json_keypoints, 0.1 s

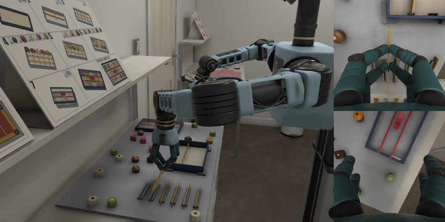R 462 -314 945, 38 18 -91, 42 -91 0, 112, tips 19 -66 131, 19 66 131, -19 66 131, -19 -66 131. L 453 165 889, 0 0 -100, -100 -1 0, 0, tips 19 5 130, 19 -8 131, -19 -8 130, -19 5 131. Base. Camera 250 999 1364, 22 -92 -32, -97 -23 1
{"right": {"points": [415.6, -335.2, 1053.3, 433.8, -254.1, 944.6, 489.3, -373.6, 944.5], "thumb": [18.6, -65.9, 131.1], "index": [18.6, 65.9, 131.1], "middle": [-18.6, 65.8, 131.2], "ring": [-18.6, -65.8, 131.2]}, "left": {"points": [452.7, 165.1, 1008.7, 443.2, 165.0, 888.7, 463.2, 165.1, 888.8], "thumb": [18.6, 5.2, 130.2], "index": [18.6, -7.6, 130.7], "middle": [-18.6, -7.9, 130.2], "ring": [-18.6, 4.9, 130.7]}, "base": [0.0, 0.0, 0.000]}

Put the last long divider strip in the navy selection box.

{"right": {"points": [416.0, -335.9, 1053.0, 434.2, -254.7, 944.3, 489.6, -374.1, 944.1], "thumb": [18.6, -65.8, 131.2], "index": [18.6, 65.7, 131.2], "middle": [-18.6, 65.7, 131.2], "ring": [-18.6, -65.7, 131.2]}, "left": {"points": [430.4, 101.1, 1015.4, 420.4, 101.1, 895.4, 440.4, 101.2, 895.4], "thumb": [18.5, -7.6, 123.3], "index": [18.6, 13.8, 118.6], "middle": [-18.6, 11.4, 119.6], "ring": [-18.6, -15.9, 118.9]}}
